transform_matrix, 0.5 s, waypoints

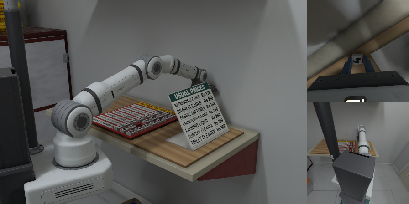R 759 251 891, 1 0 -100, -15 -99 0, 34. Base. Camera -151 -1084 1501, 42 85 -31, 90 -44 -1
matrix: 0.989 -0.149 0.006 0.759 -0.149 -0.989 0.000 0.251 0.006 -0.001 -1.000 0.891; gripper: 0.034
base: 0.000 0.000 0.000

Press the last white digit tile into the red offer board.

matrix: 0.985 -0.175 0.006 0.752 -0.175 -0.985 0.000 0.252 0.006 -0.001 -1.000 0.918; gripper: 0.024
